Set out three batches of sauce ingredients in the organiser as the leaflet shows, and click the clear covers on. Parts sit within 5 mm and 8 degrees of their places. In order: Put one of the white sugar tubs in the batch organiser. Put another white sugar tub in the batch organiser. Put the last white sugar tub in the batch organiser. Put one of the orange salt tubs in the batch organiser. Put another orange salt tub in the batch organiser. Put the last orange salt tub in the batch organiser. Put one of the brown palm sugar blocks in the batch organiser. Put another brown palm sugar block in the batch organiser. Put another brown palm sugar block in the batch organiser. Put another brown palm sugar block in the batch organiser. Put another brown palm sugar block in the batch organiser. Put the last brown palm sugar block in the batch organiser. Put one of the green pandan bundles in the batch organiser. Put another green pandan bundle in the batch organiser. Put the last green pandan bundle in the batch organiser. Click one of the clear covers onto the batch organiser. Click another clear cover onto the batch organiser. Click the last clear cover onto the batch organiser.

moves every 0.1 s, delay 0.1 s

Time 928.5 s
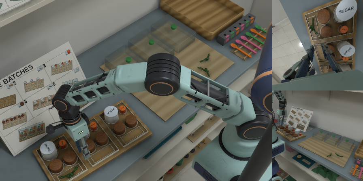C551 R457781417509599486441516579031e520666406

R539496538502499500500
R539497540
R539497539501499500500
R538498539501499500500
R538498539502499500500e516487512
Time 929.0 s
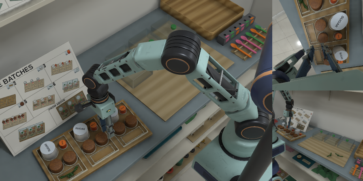C551 R478780438508599489439514578031e532655415

R539499540e515488511
R538499538501499500500
R538499539501499500500
R539499540502499500500
R539499539
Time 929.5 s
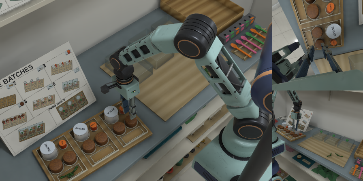C551 R500780459507599491438511577031e541649423

R539500538501499500500
R538500539501499501500
R538500539502499501500e512498514
R539500539
R537500538
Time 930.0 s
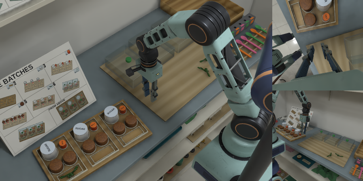C551 R519780479505600493436509577031e549647433

R538501539501499501500
R539501539502499501500
R539501539
R538502539502499500500e509505520
R538502539e509506521
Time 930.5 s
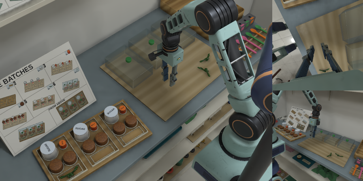C551 R542780502504600495435506576031e556649444

R538502539502499501500e512507522
R539503540e513509524
R539503540502499501500e514511524
R538503539
R538503538501500501500
